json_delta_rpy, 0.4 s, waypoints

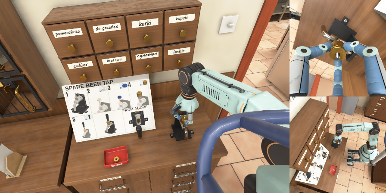R 467 48 131, 0 0 -100, 99 -15 0, 28, tips 0 -22 146, 19 11 146, -19 12 146. Base. Camera 66 345 746, 69 -20 -69, -33 -94 -6

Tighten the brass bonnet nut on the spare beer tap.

{"arm": {"position": {"x": 0.1, "y": 0.1, "z": 0.1}, "rotation": {"roll": 0.0, "pitch": 0.1, "yaw": -51.6}, "grip": 0.09, "thumb": {"thumb_x": 0.0, "thumb_y": 13.2, "thumb_z": -5.5}, "index": {"index_x": -17.8, "index_y": -9.0, "index_z": -8.6}, "middle": {"middle_x": 16.2, "middle_y": -10.5, "middle_z": -8.4}}}
